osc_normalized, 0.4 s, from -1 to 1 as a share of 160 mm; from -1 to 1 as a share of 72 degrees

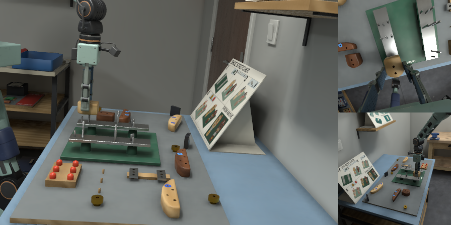R 517 -68 928, 0 0 -100, 37 -93 0, 54. Base. Camera 1092 -1145 1229, -26 93 -25, 95 30 10

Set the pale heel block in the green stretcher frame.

[-0.003, 0.000, -0.064, 0.000, 0.000, 0.000, 0.37, 0.000, 0.000, 0.000]
